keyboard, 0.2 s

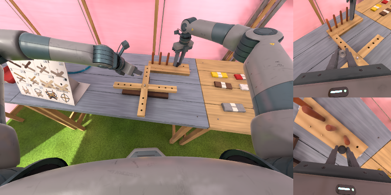R 239 508 657, 0 100 0, 93 0 38, 34. L -51 425 475, 43 74 52, 77 0 -64, 28. Base. Camera 585, 0 83 56, 100 0 0

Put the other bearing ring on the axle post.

R> x34 L> a2 f10 s1 x10
